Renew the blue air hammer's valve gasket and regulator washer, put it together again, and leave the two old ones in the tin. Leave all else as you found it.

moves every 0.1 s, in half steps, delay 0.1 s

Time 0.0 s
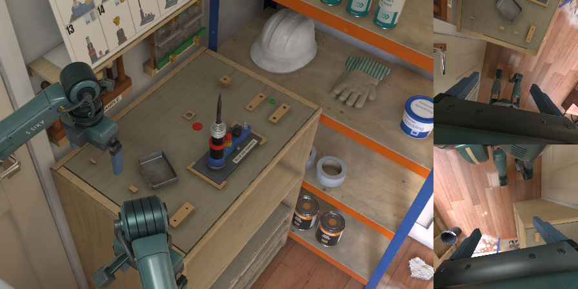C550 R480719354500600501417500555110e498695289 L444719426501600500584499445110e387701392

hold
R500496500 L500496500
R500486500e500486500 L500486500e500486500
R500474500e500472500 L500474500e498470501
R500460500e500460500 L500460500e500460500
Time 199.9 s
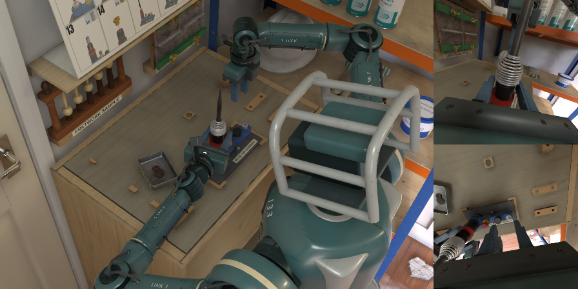C550 R525758518500600500561500579035e600708516 L511767492528509596596500472045e460765373

L482500501502402499500e647608555
L481500499502396499500e663576580
L484500494500392500500e667538595
L491498490500406500500e643504591
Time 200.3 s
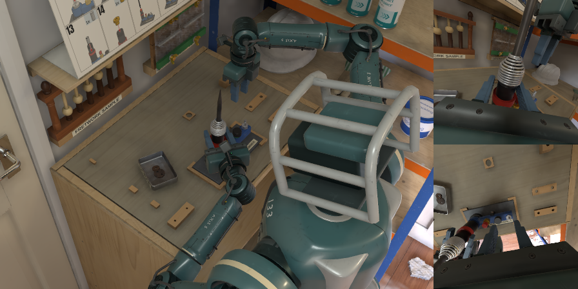C550 R525758518500600500561500579035e600709516 L507768492462509592593500538045e488787383

L499496490502428499480e598480576
L501498498502470499500e532482537
L503498503500514500500
L504500507500552500500
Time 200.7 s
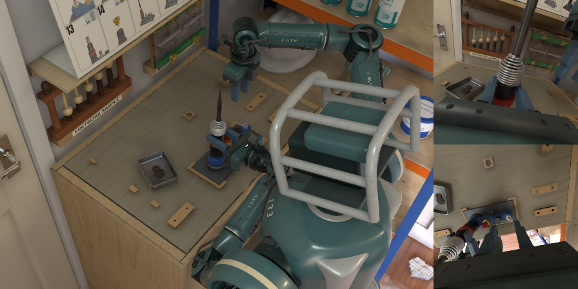C550 R526758519500600500561500579035e600708516 L506767490423509563563500578034e508786397

L507498511501576502500e386506426
L511498510502590501500e361484418
L512498507502594501500e355456420
L514498505500592500500e362426430
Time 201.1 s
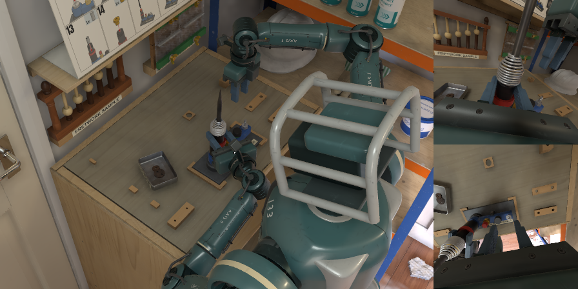C550 R525758518500600500561500579035e600709516 L508767491460509591592500540034e488786384

L515500502500590500500e375400450
L516500500500586500500e392380474
L515500496500582500500
L513500495500580500500
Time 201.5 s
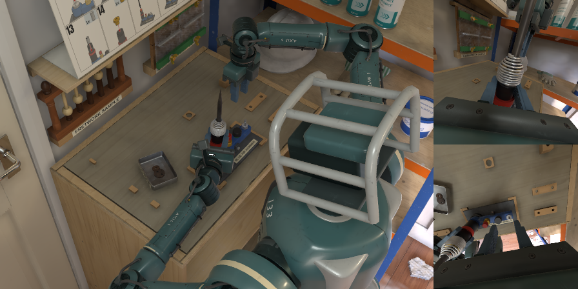C550 R525758518500600500561500579035e600708516 L510767492516509598599500484033e462767373

L513500493500580500500
L510500491500578500500e502408570
L508500492498574501500e527448580
L506500490498570501500
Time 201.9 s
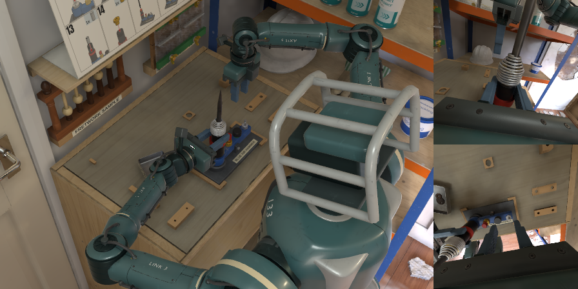C550 R525758519500600500561500579035e600709516 L512767491567508574574500433033e455743383

L504500491500564500500
L502500491500556500500
L500498492500542500500
L498498494500520500500
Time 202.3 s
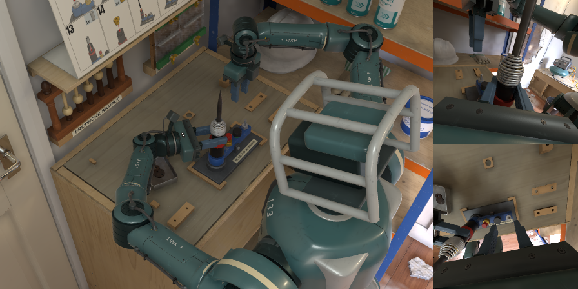C550 R526758519500600500561500579035e600708516 L514767488595509529529500404033e467740401

L497498497500506500500
hold
hold
hold
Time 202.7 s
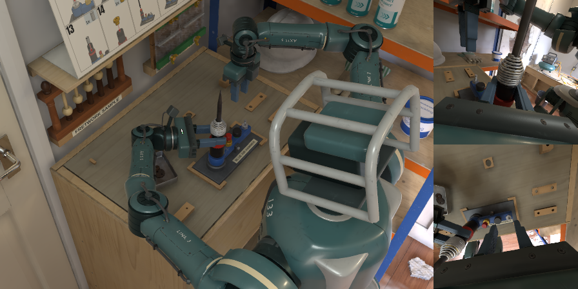C550 R525758519500600500561500579035e600708516 L514767488598509520520500402033e472741406

hold
Le497512497
L498498499500496500512
L499498502500480500500e460510459
L498496507500462500500
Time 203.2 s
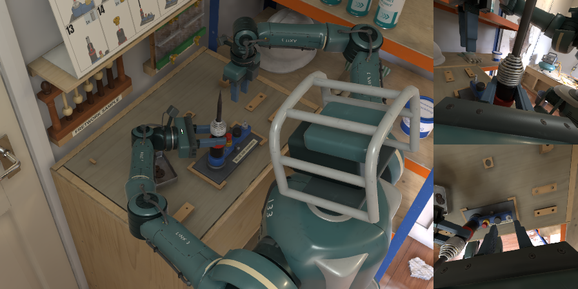C550 R525758519500600500561500579035e600709516 L514767488597509520521500402035e471743405

L498498509500446500500
L496498509500434500500
L494498508500430500500
L492498508500426500500
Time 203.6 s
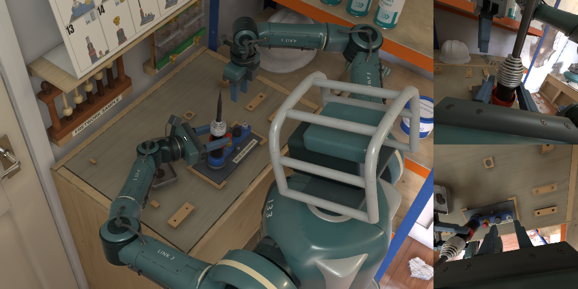C550 R525758519500600500561500579035e600709516 L513767490584509553553500415045e458744388

L492500508502422499500
L492500508500420500500
L489502507500420500500
L485500504500418500500
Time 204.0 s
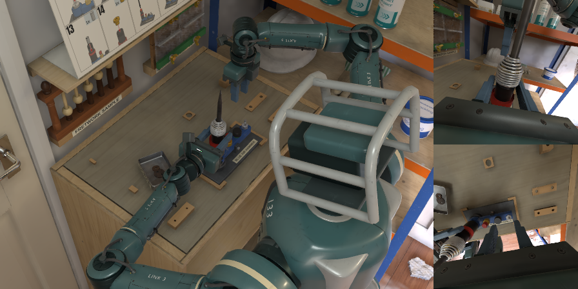C550 R525758518500600500561500579035e600709516 L512767491545509589589500455045e455755375

L482502503500414500500
L482500503500410500500e614600551
L484500500500404500500e633578573
L484500496499398498500e650552591
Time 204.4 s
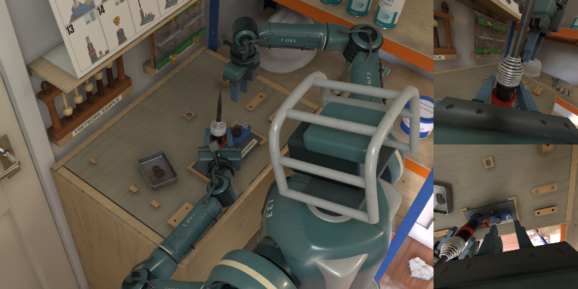C550 R525758518500600500561500579035e600709516 L509767492487509599599501513045e473778379

L487500491499400498500e651524595
L493498489500416500500e624500581
L498498492501446502480e578490554
L502500499501492502500e513498509
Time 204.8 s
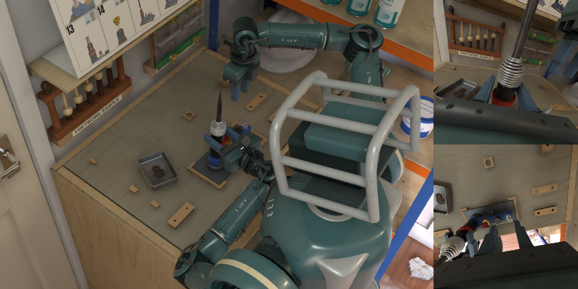C550 R525758519500600500561500579035e600708516 L506767490428509569570500572045e501784396

L503500505500534500500e453508469
L504500509500566500500
L509500510502584499500e376492419
L511500510502592501500e362466414
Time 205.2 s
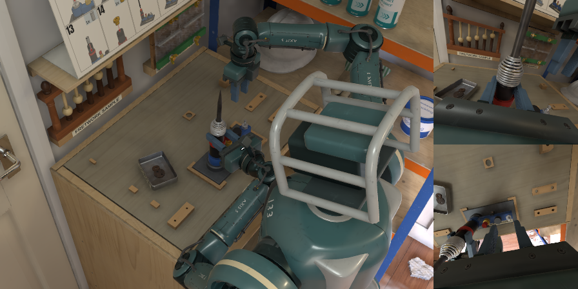C550 R525758518500600500561500579035e600709516 L507767490434509574575500566034e495785392

L514500507500592500500e364440422
L516500504500590500500e378418437
L516500500500588500500e396398457
L516500498500586500500e414384481
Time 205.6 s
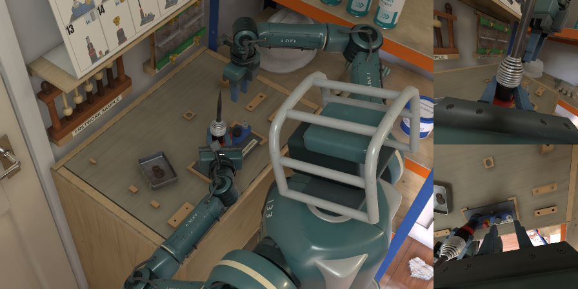C550 R525758518500600500561500579035e600709516 L509767492500509600600500500033e468774376

L515500494500582500500
L513500493500580500500
L510500491500578500500e492410556
L508500492498576501500e516442570
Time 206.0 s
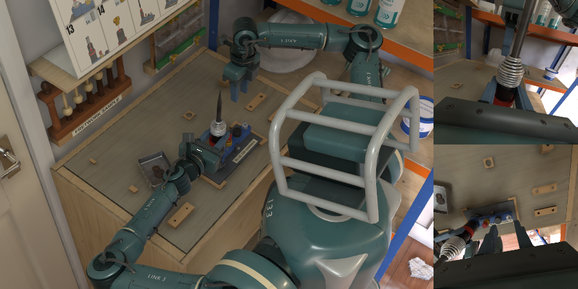C550 R525758518500600500561500579035e600709516 L512767491550508586587500450033e454750377

L506500490498572501500e536468582
L504500491500568500500e554482589
L502500491500558500500
L500500492500548500512
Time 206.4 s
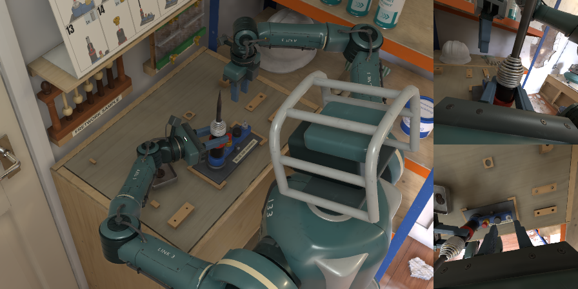C550 R526758519500600500561500579035e600708516 L514767489590509543543500410033e461742394

L499500496500516500500
L499500502500478500500
L496498507500450500500
L496498509500436500500
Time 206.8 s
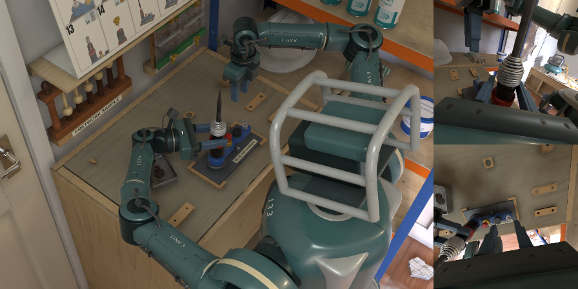C550 R525758519500600500561500579035e600708516 L514767489595509531531500405045e466742400

L496498509500430500500
L494500508502426499500
L492500508500424500500
L489500507500422500500
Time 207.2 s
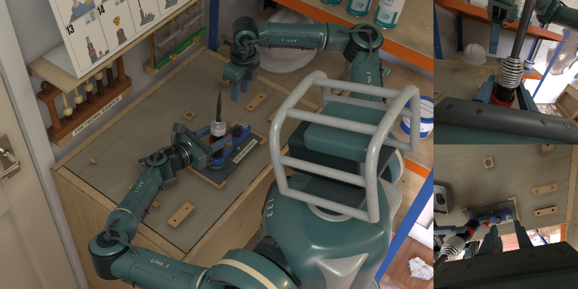C550 R525758518500600500561500579035e600708516 L513767490570508571571500430045e455746381

L489500507500420500500
L487502505500418500500
L485500504500414500500e595626517
L482500503500408500500e619608545
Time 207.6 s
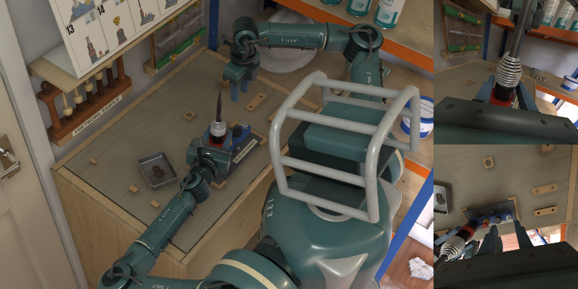C550 R525758518500600500561500579035e600708516 L511767492521509597598500479045e462768373

L481498499500402500500e642588569
L483500496499396498500e659560587
L488500493499398498500e657524596
L496498491500414500500e629498584
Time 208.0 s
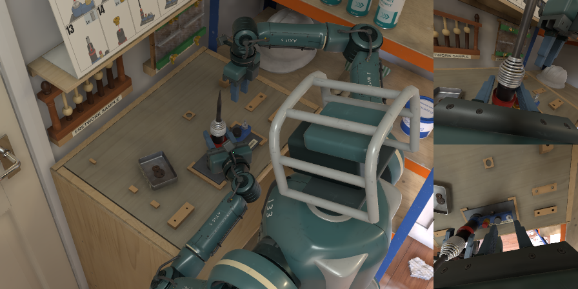C550 R525758518500600500561500579035e600708516 L507767491455509589589500545045e489786386

L500498492501442502480e585486558
L501498498501486502500
L503498505500530500500
L504500509500564500500
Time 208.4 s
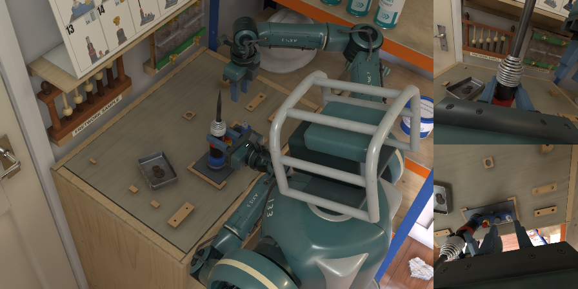C550 R526758519500600500561500579035e600708516 L506767490423509564564500577034e507785397

L509500510502584499500e374498421
L513500509502592501491e357472417
L514500507502592501500e358444423
L516500504502590499500e370418437
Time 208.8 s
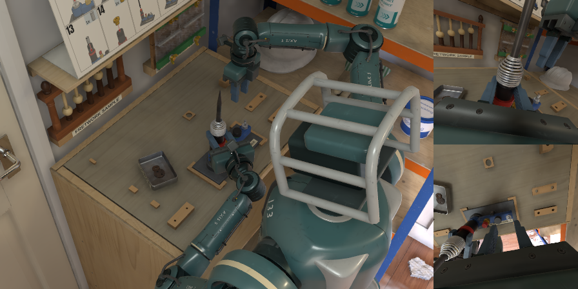C550 R525758518500600500561500579035e600709516 L508767491459510591591500541033e484785382

L517500502500588500500e382392458
L516500500500586500500e403376484
L516500498500582500500
L514500496500580500500e456370538
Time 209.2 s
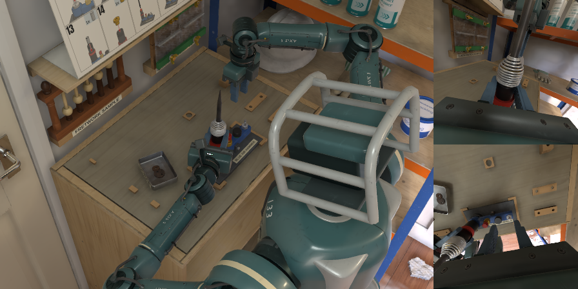C550 R525758518500600500561500579035e600709516 L511767491529509595596500471033e460764373

L513500495500578500500e486394559
L511500493500576500500
L508500492500572500500
L506500492498570501500
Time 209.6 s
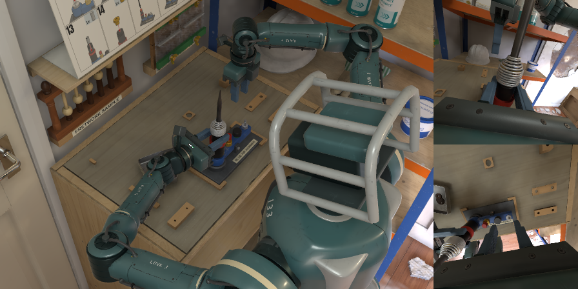C550 R525758519500600500561500579035e600709516 L513767490575508565566500424033e455742384

L504500491501562502500
L502500493500552500500
L500500494500534500500
hold
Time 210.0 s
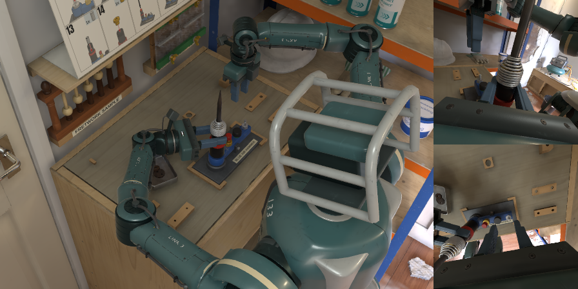C550 R526758519500600500561500579035e600709516 L513767488596509526526500403033e468741403

hold
hold
hold
L499500498
Le499508496
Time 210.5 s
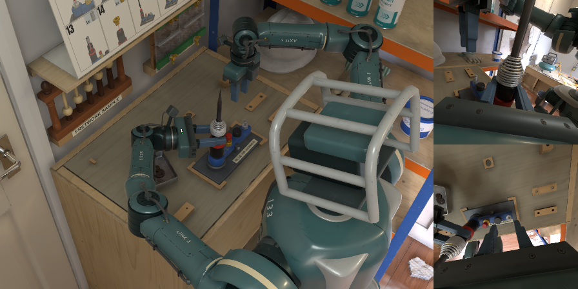C550 R525758519500600500561500579035e600709516 L514767488598509520520500402033e472741406

hold
L500500500500492500512e482514478
L499500504500474500500
L500500508500456500500
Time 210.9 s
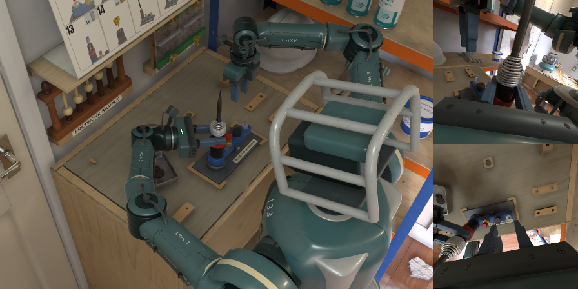C550 R525758519500600500561500579035e600708516 L514767488597509522522500402034e471743404

L498498509500440500500
L496500509500432500500
L492500508500428500500
L490500509500424500500
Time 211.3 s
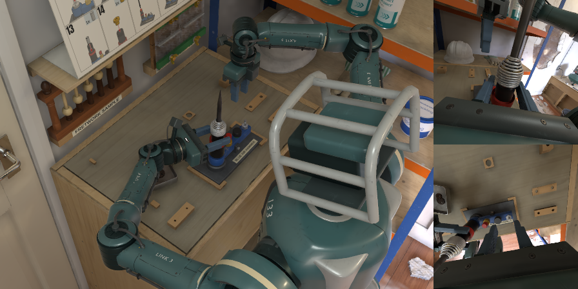C550 R525758518500600500561500579035e600709516 L513767490582509557557500418045e457745387

L490498509500422500500
L489500507500420500500
L489500505500418500500
L486500504500416500500e587634502
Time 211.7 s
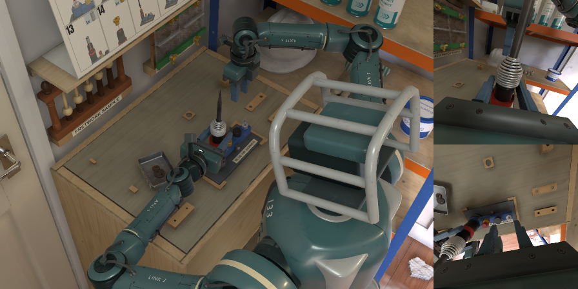C550 R525758518500600500561500579035e600709516 L512767492540509591592500460045e456757375

L482500503500410500500
L480502501500404500500
L481500497500398500500e656576577
L484500494499394498500e653534597
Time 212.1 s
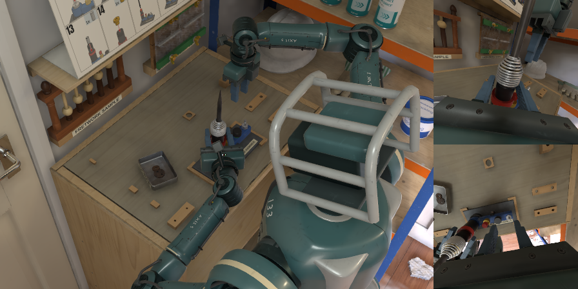C550 R525758518500600500561500579035e600708516 L509767492479509597598501521045e478782379

L491500490500408500500e628498595
L497498490500428500480e596482574
L499498496500470500500
L503498503500512500500
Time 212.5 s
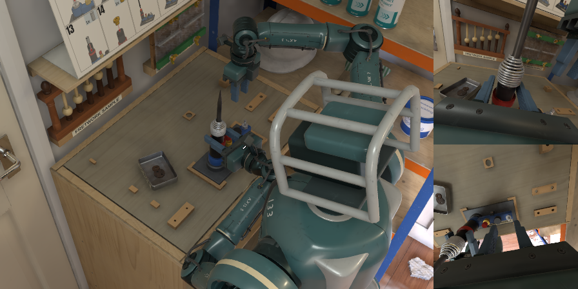C550 R526758519500600500561500579035e600708516 L506768490429509569570500572045e504785397

L504500507501552502500
L507500511502578501500e387504424
L511500512502590499500e364482415
L513500509500592500500e360454421
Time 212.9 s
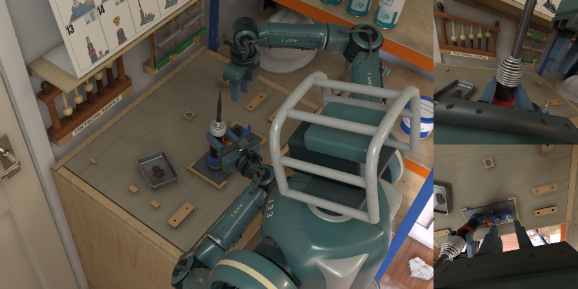C550 R525758518500600500561500579035e600709516 L507767491446509584584500554034e493786389

L516500506500592500500e366428431
L517500504502590499500e381404448
L518502499502586499500
L517502495500582500500
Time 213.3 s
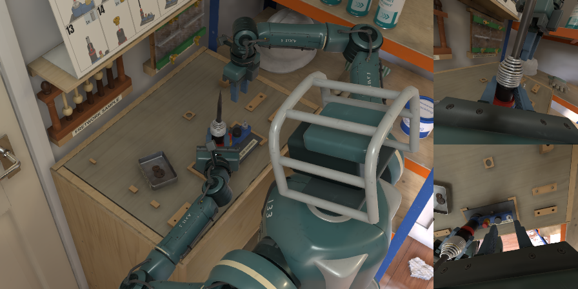C550 R525758518500600500561500579035e600708516 L509767492500509600600500500034e466772375

L515502494500580500500
L513502493498580501500
L512502491498578501500
L510502491498574501500e526452578
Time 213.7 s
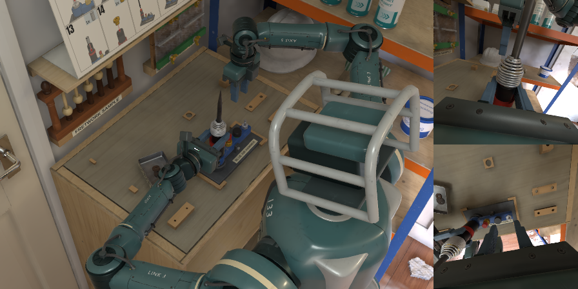C550 R525758519500600500561500579035e600708516 L512767491562508578579500438033e454748379

L508502492500570500500
L506502490500564500500
L504502491500554500500
L500500494500534500512
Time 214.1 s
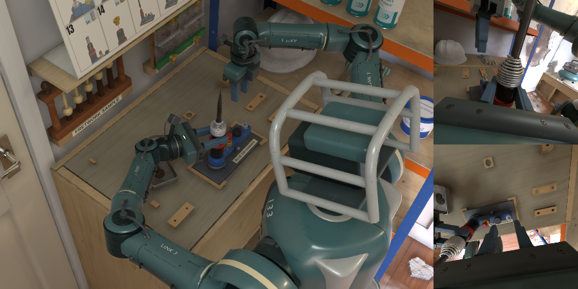C550 R525758519500600500561500579035e600709516 L514767489592508538538500408033e463741396

L500500500500496500500
L500500506500464500500
L496498507500442500500
L494500510500432500500
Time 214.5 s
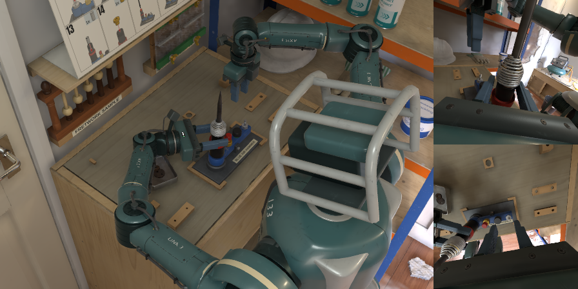C550 R525758518500600500561500579035e600709516 L514767489593509535535500406045e464741398

L494500510500428500500
L492498508500426500500
L489498507500422500500
L489500507500420500500
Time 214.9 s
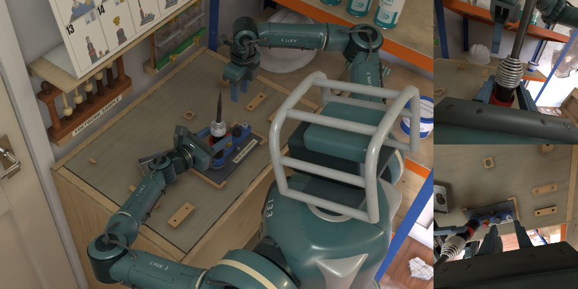C550 R525758518500600500561500579035e600709516 L513767491570508571571500430045e454747380

L489502505501418502500
L485502504500416500500
L480500503500410500500e621626527
L480500501500402500500e643600558
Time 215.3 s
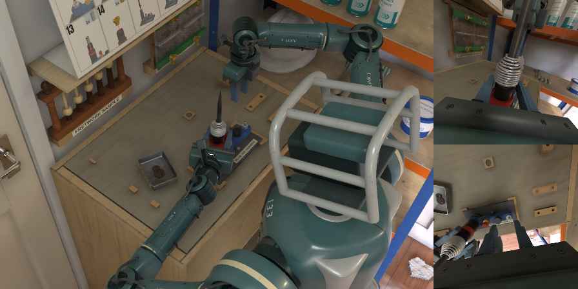C550 R525758518500600500561500579035e600709516 L511767492514509599599500486045e466773373

L481498499500396500500e661572580
L484500494499392498500e667538595
L491498490502406499500e643506589
L497498490502428499480e598482576
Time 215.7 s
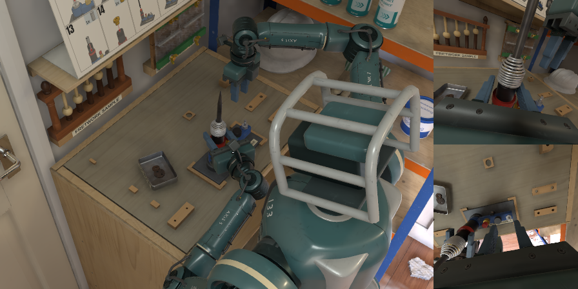C550 R525758518500600500561500579035e600708516 L507768491454509588589500546045e496788388

L501498496500470500500e532482537
L503498503501512502500
L504500507501552502500
L507500511500578500500e388506426
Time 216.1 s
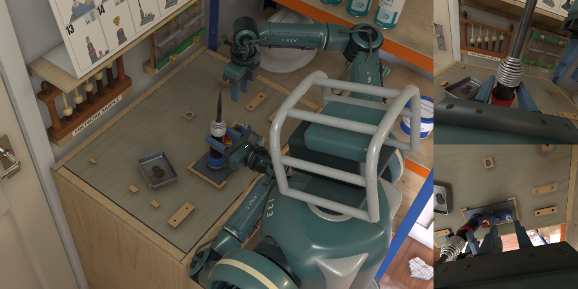C550 R525758519500600500561500579035e600708516 L506768490426509567567500574045e506786395

L513498509500590500500e363484418
L516498506501592502500e358456421
L517500504501594502500e360426431
L518500499500594500500e369396449
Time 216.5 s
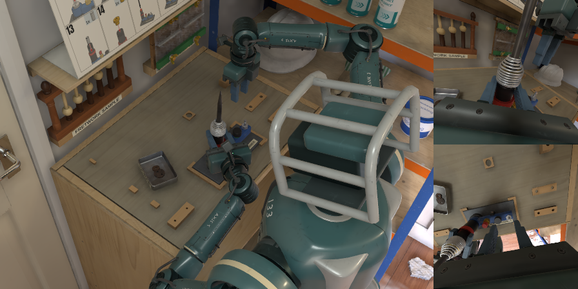C550 R525758518500600500561500579035e600709516 L508768492475509597597501525034e480783380

L518500497500590500500e388374475
L517500495500584500500
L514500492500580500500
L512500491500578500500e477386554
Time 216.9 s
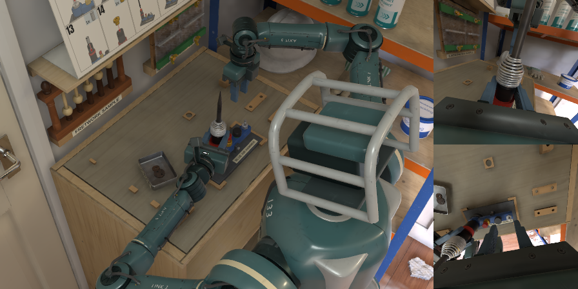C550 R525758518500600500561500579035e600708516 L511767492539508592592500461034e457759374

L510500491500578500500
L510500491498574501500
L508500490500568500500
L506500490500562500500
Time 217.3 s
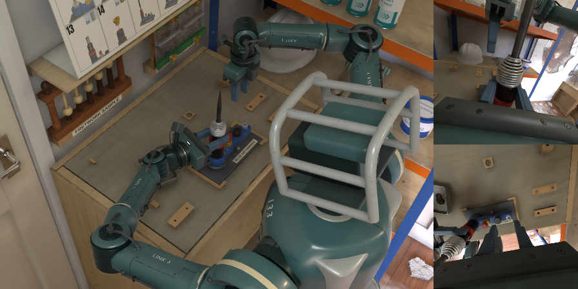C550 R525758519500600500561500579035e600709516 L513767490582508557557500418033e457741388

L502500491500554500500
L502500493500540500500
L501500496500520500500
hold
